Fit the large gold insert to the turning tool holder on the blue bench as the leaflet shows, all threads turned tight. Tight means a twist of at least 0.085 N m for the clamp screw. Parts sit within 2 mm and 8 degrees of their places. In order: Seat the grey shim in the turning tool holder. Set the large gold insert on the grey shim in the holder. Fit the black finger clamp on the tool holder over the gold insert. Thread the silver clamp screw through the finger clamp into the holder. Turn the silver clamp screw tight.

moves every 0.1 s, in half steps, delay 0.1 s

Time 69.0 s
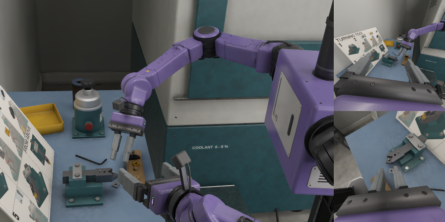C529 R480691510482574435404500526026e544632607 L499641437446518582584518551094e608639367

R489584470
R486572461500506500500
R488554464
R492530476
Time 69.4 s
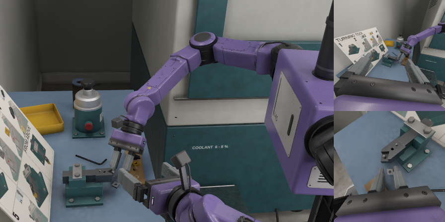C529 R478704506477574437406501535026e542637604 L499641437446518582584518551094e608639367

hold
hold
R500502500
hold
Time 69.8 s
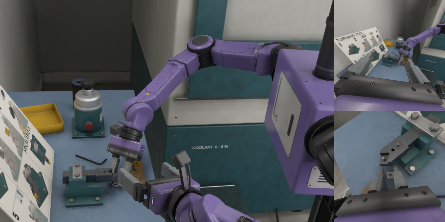C529 R478706504476574437407500536026e540639601 L499641437446518582584518551094e608639367

hold
R500500500500500500490
hold
hold
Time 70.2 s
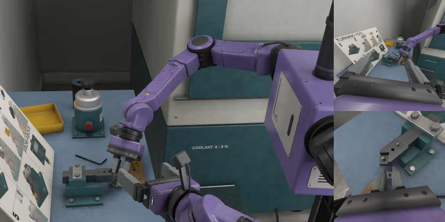C529 R478707504476574437407500536018e540639601 L499641437446518582584518551094e608639367

hold
R502494502
R509484508
R512476514500506502500
R515472517500518500500
R513472516500530500500
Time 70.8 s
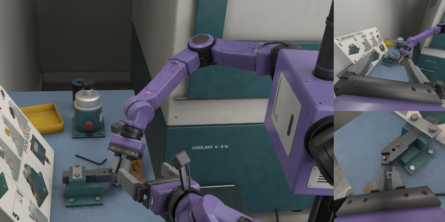C529 R479705505476574437407500536018e541638603 L499641437446518582584518551094e608639367

R510472514500540500500
R508474512500544500500
R505474509500546500497
R503474509500548500500
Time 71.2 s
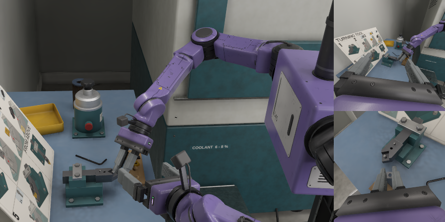C529 R481700507464574443416500554018e543633606 L499641437446518582584518551094e608639367

R503474509500548500500
R501476506498548500500
R501476506498548502500
R501478506500548502500
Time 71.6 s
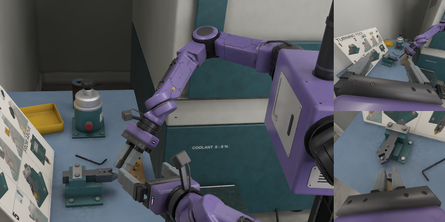C529 R481696509450574455433500574018e543633607 L499641437446518582584518551094e608639367

R501478506500548502500
R499476506500548500500
R501478506500548500500
R501478506500548500500
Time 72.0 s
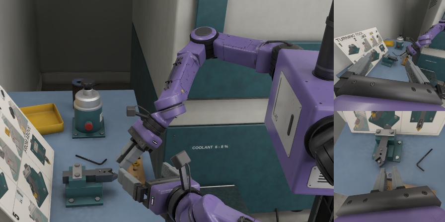C529 R481693510439574470455500589018e541632604 L499641437446518582584518551094e608639367

R501478506500548500500
R501478504500548500500e473490453
R500478502500548500500
R496480497500548500500
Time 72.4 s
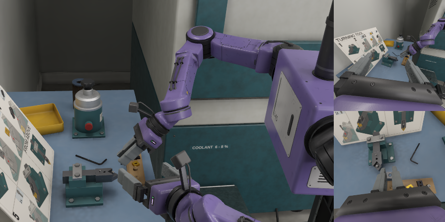C529 R481689511434574487481500598018e537630597 L499641437446518582584518551094e608639367

R495484493500548500500
R492488488500548500500
R490492486502546500500
R488496484502546500500
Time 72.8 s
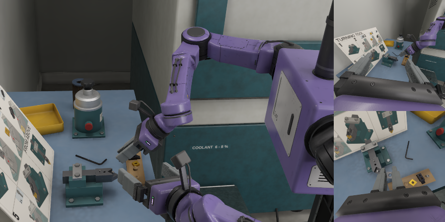C529 R481686510433574506509501600018e532628588 L499641437446518582584518551094e608639367

R487500482500548500500
R487502478500546500500
R488504476500542500500
R486504473500534500500
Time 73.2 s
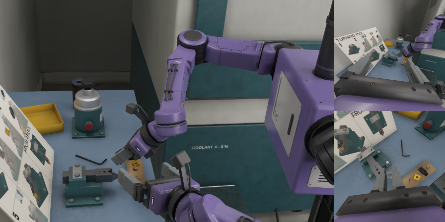C529 R478686507437574524535500594018e529626574 L499641437446518582584518551094e608639367

R485506471500522500500
R484506473
R489504482
hold
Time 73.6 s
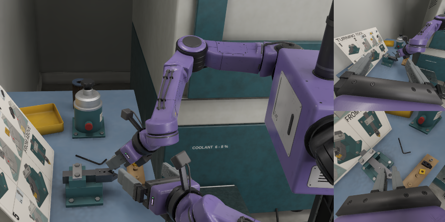C529 R476687503442574534549500587018e527627563 L499641437446518582584518551094e608639367

hold
hold
R500504500
R500508500498500500500
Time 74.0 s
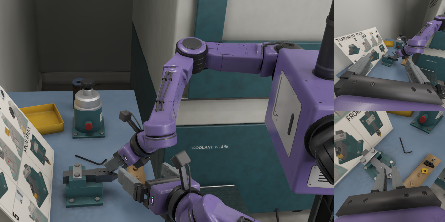C529 R475687501442574533550500587018e527627562 L499641437446518582584518551094e608639367

R500512500
R500512502
hold
hold
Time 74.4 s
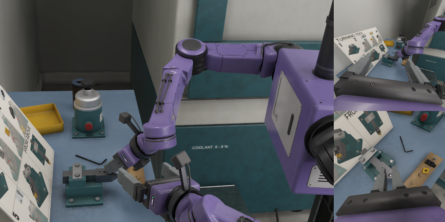C529 R475689502442574533550500587018e527628562 L499641437446518582584518551094e608639367

R500502500
hold
hold
R502500500500500500509
hold
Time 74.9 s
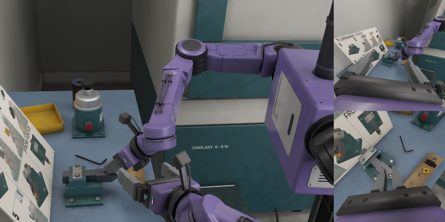C529 R475689502442574533550501587020e527628562 L499641437446518582584518551094e608639367

hold
hold
R500488500500500498506
R500474500500498498500
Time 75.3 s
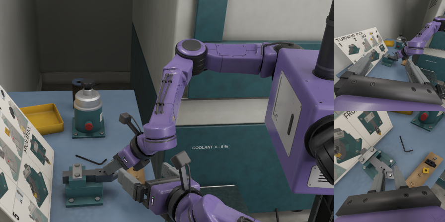C529 R475689502442574533550500587033e527628562 L499641437446518582584518551094e608639367

R501464504500488500500
R505464509500476500500
R511470520500464500500
R516478527500458500500
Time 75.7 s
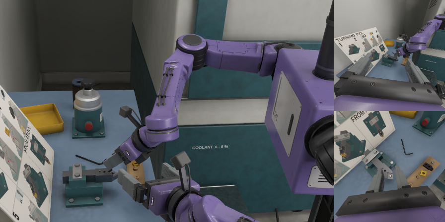C529 R476684502440574528542500591033e528626565 L499641437446518582584518551094e608639367

R517484531500454500500
R517488531500452500500
R517492529500450500500
R518496527500450498500
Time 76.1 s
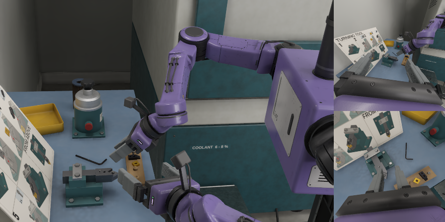C529 R478681507434574511517500599033e530625580 L499641437446518582584518551094e608639367

R518498525500450498500
R518500525500450498500
R516500525500450500500
R516500525500450500500
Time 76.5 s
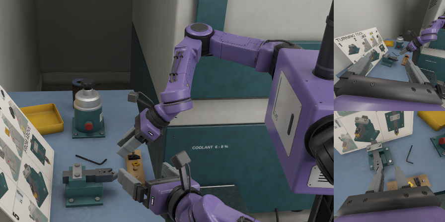C529 R481681511434575492488500599033e535626595 L499641437446518582584518551094e608639367

R516500525500452500500
R516502523500452500500e551516569
R516504523500452498500
R514504523500450498500
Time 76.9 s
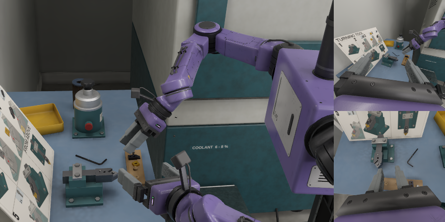C529 R484681515439575475461500592033e543628607 L499641437446518582584518551094e608639367

R514504523500450500500
R514508523498450500500
R516512523498450500500
R514514523500450500500
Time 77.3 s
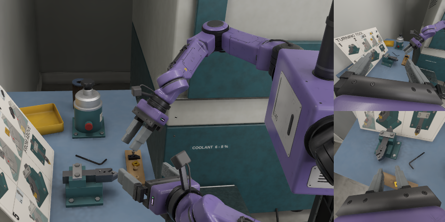C529 R487682519449575458437500577033e551629615 L499641437446518582584518551094e608639367

R515516521500450500500
R513520518500450500500
R513524518500450500500
R512528516500450500500
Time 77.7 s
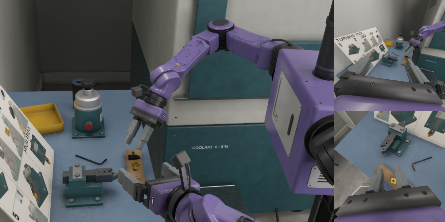C529 R489685522463575446417500556033e556629620 L499641437446518582584518551094e608639367

R510532514500450500500
R511536510500450500500
R509538508500454500500
R507540505500458500500
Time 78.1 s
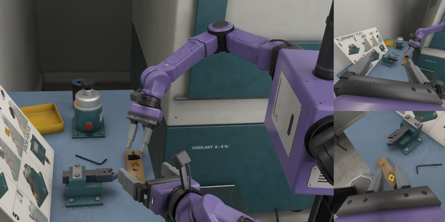C529 R491691525480576438405500531033e557631620 L499641437446518582584518551094e608639367

R504538503500468500500
R502534500500478500500
R502522500
hold
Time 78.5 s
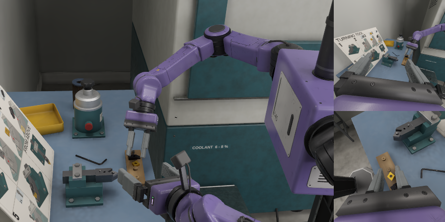C529 R491697525491576435401500514033e555634618 L499641437446518582584518551094e608639367

hold
hold
hold
R498510500
R498520500
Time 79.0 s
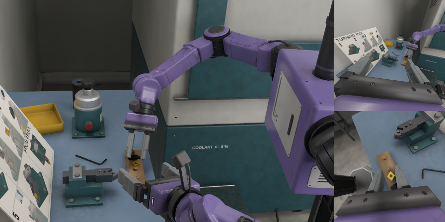C529 R491698525492576435401500513033e554635618 L499641437446518582584518551094e608639367

R500528500
R500528500
R500520500
hold
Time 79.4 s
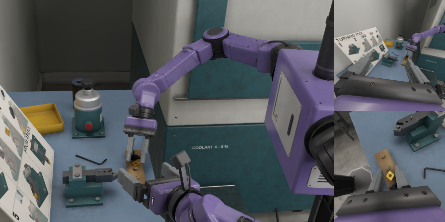C529 R491702525492576435401500513033e554636617 L499641437446518582584518551094e608639367

hold
hold
R500500500502500500489
hold
hold
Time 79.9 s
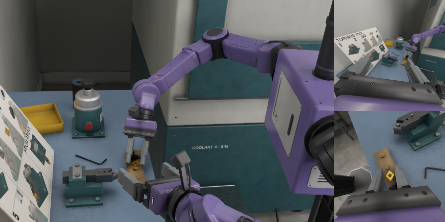C529 R491703525491576435401500513031e553636617 L499641437446518582584518551094e608639367

hold
R500496500
R500484500
R500468500498502500500
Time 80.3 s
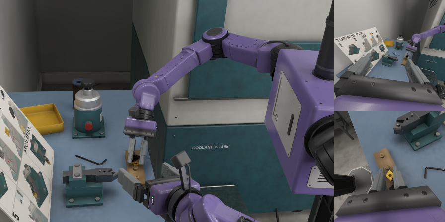C529 R491702525491576436401500513024e553636617 L499641437446518582584518551094e608639367

R498450498498510500500e512488512
R497440493500518500500
R492440488500530500500
R488446484500538500500
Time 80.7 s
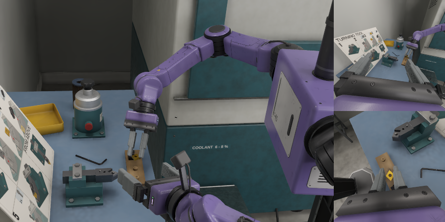C529 R491695525487576436402500519024e555634618 L499641437446518582584518551094e608639367

R485458479500544500500
R484466477500546500500
R482474475500548500500
R482478475500548500500
